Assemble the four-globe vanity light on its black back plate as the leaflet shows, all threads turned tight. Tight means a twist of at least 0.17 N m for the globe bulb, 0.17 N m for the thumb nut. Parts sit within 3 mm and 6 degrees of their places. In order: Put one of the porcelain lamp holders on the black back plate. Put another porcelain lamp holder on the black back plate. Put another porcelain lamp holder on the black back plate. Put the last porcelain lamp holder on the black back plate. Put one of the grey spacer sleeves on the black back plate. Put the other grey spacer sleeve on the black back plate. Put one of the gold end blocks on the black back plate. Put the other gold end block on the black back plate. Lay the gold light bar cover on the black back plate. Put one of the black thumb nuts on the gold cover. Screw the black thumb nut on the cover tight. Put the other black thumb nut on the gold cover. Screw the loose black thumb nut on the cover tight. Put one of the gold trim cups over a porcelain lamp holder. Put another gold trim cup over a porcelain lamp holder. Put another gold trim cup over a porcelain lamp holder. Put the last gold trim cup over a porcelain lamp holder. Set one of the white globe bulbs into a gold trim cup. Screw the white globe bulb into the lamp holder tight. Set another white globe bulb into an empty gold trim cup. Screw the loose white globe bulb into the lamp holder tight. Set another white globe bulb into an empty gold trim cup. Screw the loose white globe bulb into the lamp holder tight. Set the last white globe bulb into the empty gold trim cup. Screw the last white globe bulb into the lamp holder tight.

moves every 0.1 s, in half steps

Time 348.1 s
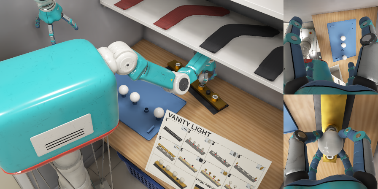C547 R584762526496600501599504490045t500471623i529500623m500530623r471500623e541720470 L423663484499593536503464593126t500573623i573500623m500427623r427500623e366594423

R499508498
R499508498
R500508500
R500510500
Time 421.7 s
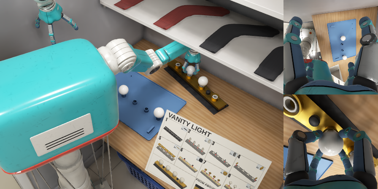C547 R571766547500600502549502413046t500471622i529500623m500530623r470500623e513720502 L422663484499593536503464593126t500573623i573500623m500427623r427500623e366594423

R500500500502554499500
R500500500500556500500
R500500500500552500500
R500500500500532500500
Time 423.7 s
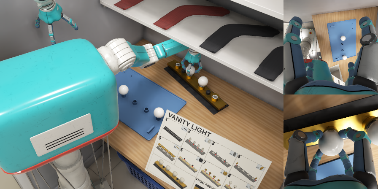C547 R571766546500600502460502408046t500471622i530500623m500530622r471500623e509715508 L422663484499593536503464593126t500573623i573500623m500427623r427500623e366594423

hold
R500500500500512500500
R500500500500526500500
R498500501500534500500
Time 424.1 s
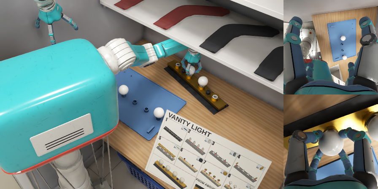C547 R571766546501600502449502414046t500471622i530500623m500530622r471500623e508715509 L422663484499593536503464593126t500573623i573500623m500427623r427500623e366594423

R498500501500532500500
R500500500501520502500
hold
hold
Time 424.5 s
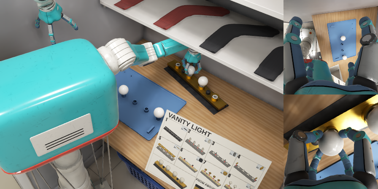C547 R571766546500600502439502421046t500471622i530500623m500530622r471500623e508714509 L422663484499593536503464593126t500573623i573500623m500427623r427500623e366594423

R498500501500512500500
R498500501502522499500
R498500501502526499500
R499500503500526500500
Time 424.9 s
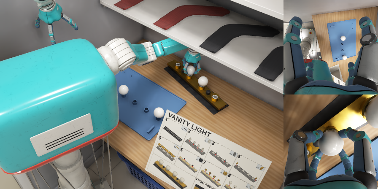C547 R571766546501600502427502432046t500471622i530500623m500530622r471500623e507714510 L422663484499593536503464593126t500573623i573500623m500427623r427500623e366594423

R501500502501516502500
R500500500501506502500
hold
hold
R500500500500498500500t500506498i490500497m500490497r510500497
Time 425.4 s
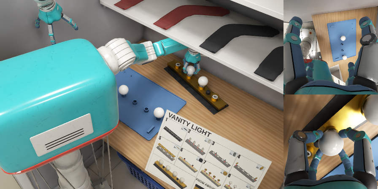C547 R571766546500600502423502436045t500471622i530500623m500530622r471500623e507713510 L422663484499593536503464593126t500573623i573500623m500427623r427500623e366594423

R500500500500492500500t500499500i499500500m500499500r501500500
R500500500500474500500t500498500i501500500m500501500r499500500
R501500497501454502500t500498500i502500500m500503500r497500500
R501500497501432502500t500498500i502500500
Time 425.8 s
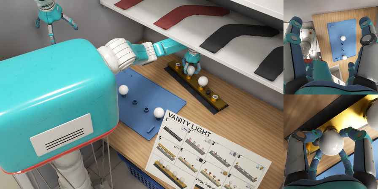C547 R571766546500600502437502423050t500468623i532500623m500532623r469500623e508714509 L422663484499593536503464593126t500573623i573500623m500427623r427500623e366594423

R502500499500416500500
R501498497500408500500
R501498497500408500500r499500500
R501498497500410500500r499500500
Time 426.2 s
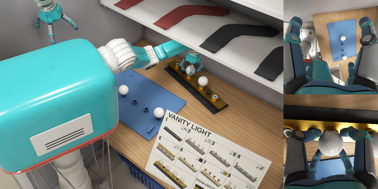C547 R571766546500600502498502400053t500467623i533500623m500533623r467500623e510717506 L422663484499593536503464593126t500573623i573500623m500427623r427500623e366594423

R502498499500410500500t500499500i501500500
R500498500500408500500m500501500r499500500
R499498498500416500500
R501498497500448500500
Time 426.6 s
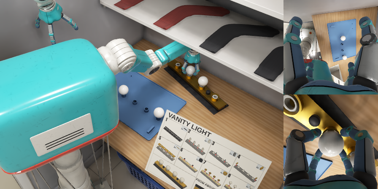C547 R571766547501600502560501420054t500466623i534500623m500534623r466500623e513720501 L422663484499593536503464593126t500573623i573500623m500427623r427500623e366594423

R502496499501482502500
hold
hold
Rt500503500i496500500m500497500r504500500
R500496500500502500500t500504500i495500500m500496500r505500500
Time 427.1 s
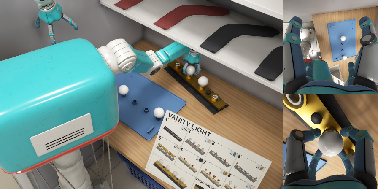C547 R571766547500600503567502426054t500467623i534500623m500534623r467500623e513720501 L422663484499593536503464593126t500573623i573500623m500427623r427500623e366594423

R500496500500506500500
R500496500500510500500t500504500i501500500m500496500r502500500
R500496500500520500500t500502499i495500498m500496499r505500498
R502498499500534500500t500507498i487500496m500488497r513500496
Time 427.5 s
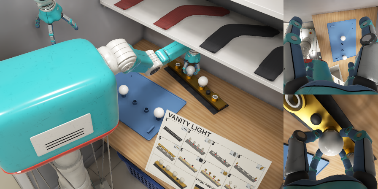C547 R571766547500600503560502420048t500470623i532500623m500531623r469500623e513720502 L422663484499593536503464593126t500573623i573500623m500427623r427500623e366594423

R502500499500546500500t500512495i479500492m500481493r520500492
R500500500500552500500t500513496i480500493m500481493r520500493
R500500500500556500500t500512496
R500500500500554500500
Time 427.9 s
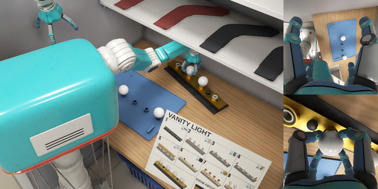C547 R571766547500600503526502403045t500471622i529500622m500530622r471500622e511718504 L422663484499593536503464593126t500573623i573500623m500427623r427500623e366594423

R500500500500534500500
hold
R500500500500502500500
R500498500500500500500
hold
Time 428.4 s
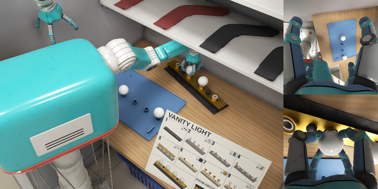C547 R571766547500600502512502401045t500471622i529500622m500530622r471500622e511718505 L422663484499593536503464593126t500573623i573500623m500427623r427500623e366594423

hold
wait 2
R500500500500514500500
R500500500500526500500
R500500500500520500500
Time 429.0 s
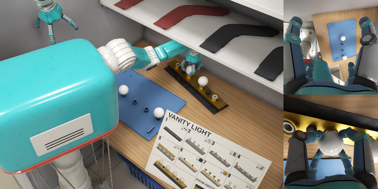C547 R571766547500600502503502400045t500471622i529500622m500530622r471500622e510717506 L422663484499593536503464593126t500573623i573500623m500427623r427500623e366594423

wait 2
Rt500509497i486500495m500486495r514500495
Rt500503499i495500499m500495499r505500499
Rt500499500i501500500m500501500r499500500
Rt500498500i502500500m500502500r498500500
Rt500497500i503500500m500503500r497500500
Rt500496500i504500500m500504500r496500500
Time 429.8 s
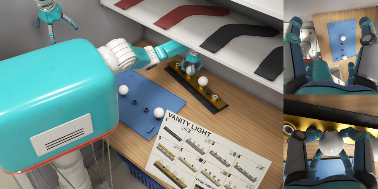C547 R571766547500600502500502400050t500469622i532500623m500532623r468500623e510717506 L422663484499593536503464593126t500573623i573500623m500427623r427500623e366594423

Rt500495500i505500500m500505500r495500500
hold
Rt500497500r497500500
hold
R502496499
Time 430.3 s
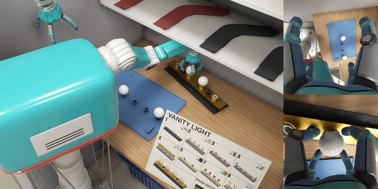C547 R571766547500600502500502400060t500464622i537500623m500537623r464500623e510717506 L422663484499593536503464593126t500573623i573500623m500427623r427500623e366594423

R502488499t500499501i501500501
R502482499500494500500
R502486499500456500500
R501492497500412500500
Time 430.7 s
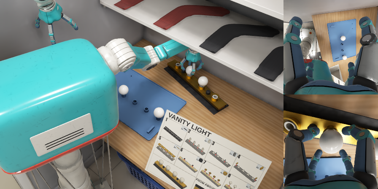C547 R571764547500600502514502401061t500463623i538500623m500537623r463500623e511717505 L422663484499593536503464593126t500573623i573500623m500427623r427500623e366594423

R501496497500394500500
R501496497500390500500
R501494497500392500500
R502494499501392502500
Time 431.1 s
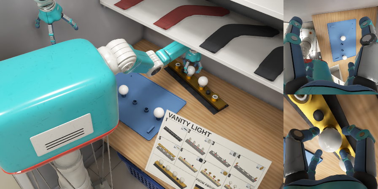C547 R571763546501600502581501442061t500463623i538500624m500537623r463500623e515721500 L422663484499593536503464593126t500573623i573500623m500427623r427500623e366594423

R502494499499390503500
R502496499500390500500
R502496499500392500500
R502494499500398500500
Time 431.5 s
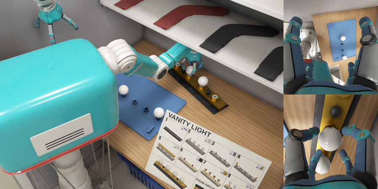C547 R571763547500600502598499521061t500463623i538500624m500537623r463500623e520722494 L422663484499593536503464593126t500573623i573500623m500427623r427500623e366594423

R502494499500436500500
hold
hold
R500498500501500502500
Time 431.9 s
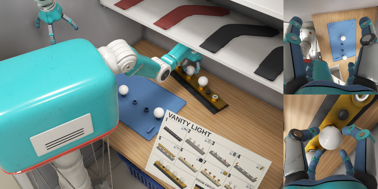C547 R571762547500600502588499547061t500463623i538500624m500537623r463500623e522722492 L422663484499593536503464593126t500573623i573500623m500427623r427500623e366594423

hold
hold
R500488491503498498500
R498480480510494497500
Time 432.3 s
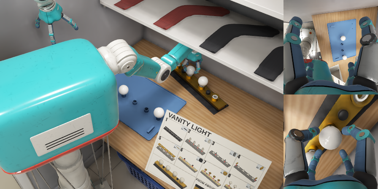C547 R571762546500600504588498548061t500463623i538500624m500537623r463500623e522723492 L423663484499593536503464593126t500573623i573500623m500427623r427500623e366594423

R491480459519486497500
R480484440527482494500
R459492427528478493500
R437498427526476493500
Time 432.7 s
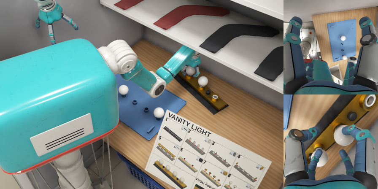C547 R566759535503598522580485558061t500463623i538500624m500537623r463500623e515735477 L423663484499593536503464593126t500573623i573500623m500427623r427500623e367594423

R418500459512474493500
R406502495498474497500
R404502526488472500500
R407500542482472501500e484500516
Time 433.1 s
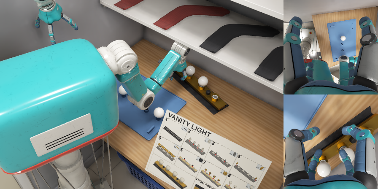C547 R546760532501597524566481573061t500463623i538500624m500537623r463500623e503742470 L422663484499593536503464593126t500573623i573500623m500427623r427500623e366594423

R414498552482474501500e543488499
R419498552482474501500e584474490
R417500539480472502500e585466505
R407500535481470503500e564464524
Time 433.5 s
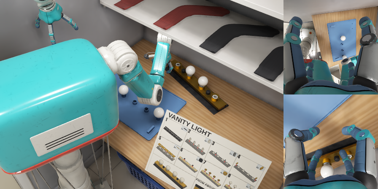C547 R527760541498600510549493587061t500463623i538500624m500537623r463500623e516737470 L423663484499593536503464593126t500573623i573500623m500427623r427500623e366594423

R401498519485468502500e545470523
R400496496492468498500e531478510
R408494466498466497500e533484489
R418492443503466496500e542482472
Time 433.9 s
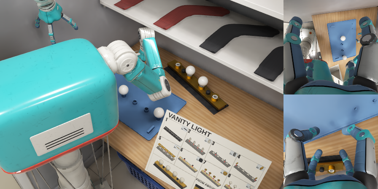C547 R505760540500600501526499597061t500463623i538500624m500537623r463500623e524732472 L422663484500593536503464593126t500573623i573500623m500427623r427500623e366594423

R424492428503466496500e550476470
R426492424503464498500e554468477
R430500427500466500500e551462492
R436508435497470502500e542462509
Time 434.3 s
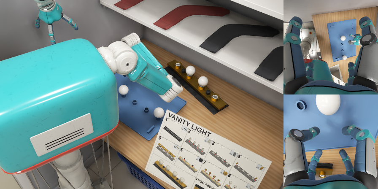C547 R489760523502600503500497600061t500463623i538500624m500537623r463500623e535725468 L422663484499593536503464593126t500573623i573500623m500427623r427500623e367594423

R452512451495476503500e531468515
R469514469496484505500e519476514
R485508485497492504500e511484508
R497502495
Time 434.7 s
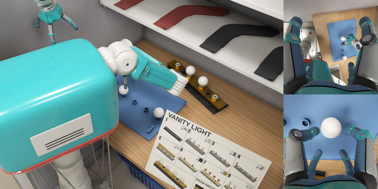C547 R482763515500600500487500599061t500463623i538500624m500537623r463500623e540720471 L422663484499593536503464593126t500573623i573500623m500427623r427500623e366594423

hold
R500498500
hold
R499506498
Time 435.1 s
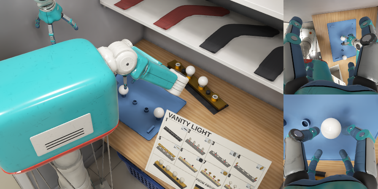C547 R482763515500600500487500599061t500463623i538500624m500537623r463500623e540720471 L422663484499593536503464593126t500573623i573500623m500427623r427500623e367593423

R496518493
R492532490502498499500
R491542489
R492538490
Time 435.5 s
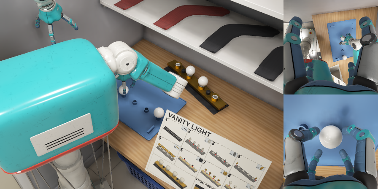C547 R480771513500600500486500599061t500463623i538500624m500537623r463500623e538722469 L422663484499593536503464593126t500573623i573500623m500427623r427500623e367594423

R497528495
R501516497
hold
R500498500
hold
Rt500503500i497500500m500498501r502500501
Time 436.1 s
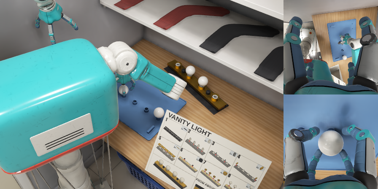C547 R480774513500600501486499599061t500463623i538500624m500537623r463500623e538723467 L422663484499593536503464593126t500573623i573500623m500427623r427500623e367594423

Rt500505500i494500500m500496501r504500501
Rt500506499m500495500r505500500
Rt500506500i494500500m500495500r506500500
Rt500505500i494500500m500494500r506500500
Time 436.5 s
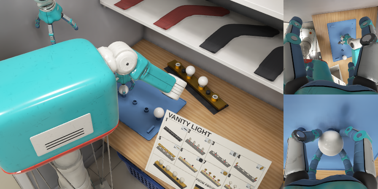C547 R480774513500600501486499599050t500469623i532500624m500533623r468500623e538723467 L422663484499593536503464593126t500573623i573500623m500427623r427500623e367594423

Rt500504500i494500500m500495500r505500500
Rt500501499i497500499m500498499r502500499
Rt500506498i491500497m500492497r509500497
Rt500510496i485500494m500486495r515500494
Rt500512496i482500493m500483494r518500493
hold
R500486500
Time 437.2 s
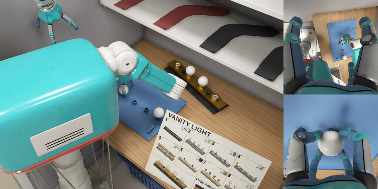C547 R480774513500600501486499599045t500471623i529500623m500530623r470500623e538723467 L422663484499593536503464593126t500573623i573500623m500427623r427500623e367594423

R501472502500502500500
R509458511503506501500
R521452525506512503500
R535460542509520504500
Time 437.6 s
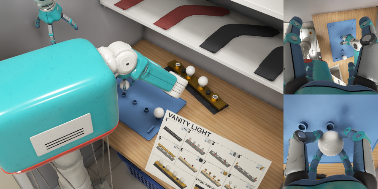C547 R482766516499600503491497600045t500471623i529500623m500530623r470500623e539721469 L422663484499593536503464593126t500573623i573500623m500427623r427500623e367593423

R546474559510530506500
R553486571508534502500
R554492577503534498500
R553492578502534495500
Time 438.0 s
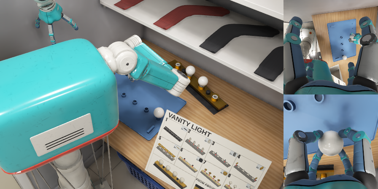C547 R492763531498600508515492599045t500471623i529500623m500530623r470500623e540719471 L423663484499593536503464593126t500573623i573500623m500427623r427500623e366594423

R554492577501534493500
R560492572499534494500
R566492566501532497500
R572492560501532502500
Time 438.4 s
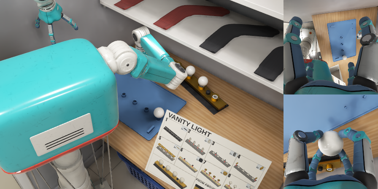C547 R505762547504600507539492592045t500471623i529500623m500530623r470500623e538717479 L422663484499593536503464593126t500573623i573500623m500427623r427500623e367593423

R575492557500530504500
R573492553496528505500
R566492548491526505500
R550494536490520503500
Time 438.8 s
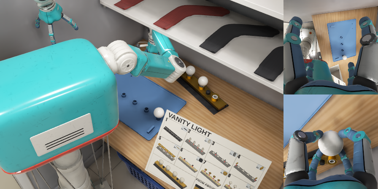C547 R521760560501600503558497581045t500471623i529500623m500530623r470500623e537713486 L422663484499593536503464593126t500573623i573500623m500427623r427500623e366593423

R531496524494514501500
R515498510
R506496503500502500500
hold
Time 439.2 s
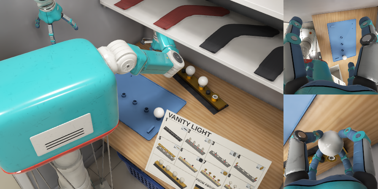C547 R525760563500600500564500577045t500471623i529500623m500530623r470500623e536711490 L422663484499593536503464593126t500573623i573500623m500427623r427500623e367593423

hold
R499498498
Re486518499
Re466538501
